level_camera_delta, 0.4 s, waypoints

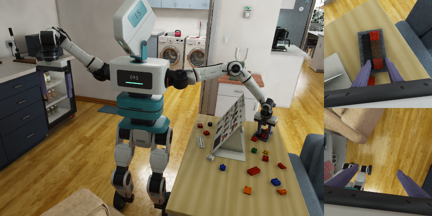R -496 419 1060, 0 100 0, -97 0 23, 128. L 696 778 1340, 22 94 26, 78 0 -63, 46. Base. Camera 812, 1 41 91, 100 -3 0

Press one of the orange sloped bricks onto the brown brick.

R500500500 L492473464492492499500 B500500500
